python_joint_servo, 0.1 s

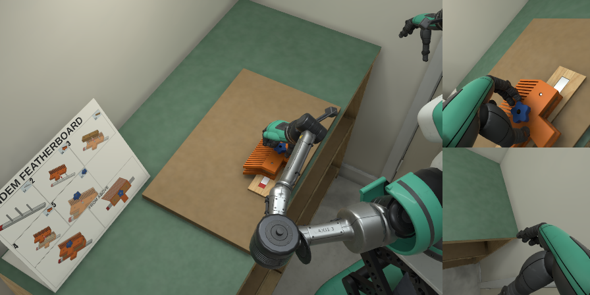R joints 108 71 -67 121 -104 96 -123, 477 -265 1089, -1 0 -100, 98 -18 -1, 96, tips 15 -12 123, 21 106 124, 4 106 125, -13 107 122, -28 104 102. L joints 133 78 -116 137 65 -74 69, 450 243 955, 0 0 -100, -99 -13 0, 45, tips 15 -17 125, 24 -77 126, 6 -77 125, -10 -40 66, -21 -39 59. Torso joints 198. Base. Camera -221 853 2109, 52 -32 -79, -52 -85 0
right.servo_j([1.884, 1.234, -1.162, 2.115, -1.815, 1.677, -2.150])
right.gripper.move(0.096)
right.move_thumb(0.015, -0.012, 0.123)
right.move_index(0.021, 0.106, 0.124)
right.move_middle(0.004, 0.106, 0.125)
right.move_ring(-0.013, 0.107, 0.122)
right.move_little(-0.028, 0.104, 0.102)
left.servo_j([2.324, 1.370, -2.026, 2.384, 1.128, -1.300, 1.208])
left.gripper.move(0.045)
left.move_thumb(0.015, -0.017, 0.125)
left.move_index(0.024, -0.077, 0.126)
left.move_middle(0.006, -0.077, 0.125)
left.move_ring(-0.010, -0.040, 0.066)
left.move_little(-0.021, -0.039, 0.059)
torso.move(0.198)
base.move(0.000, 0.000, 0.000)

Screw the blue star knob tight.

left.servo_j([2.319, 1.143, -2.029, 2.338, 1.146, -1.595, 1.790])
left.move_index(0.023, -0.078, 0.126)
left.move_little(-0.021, -0.039, 0.060)
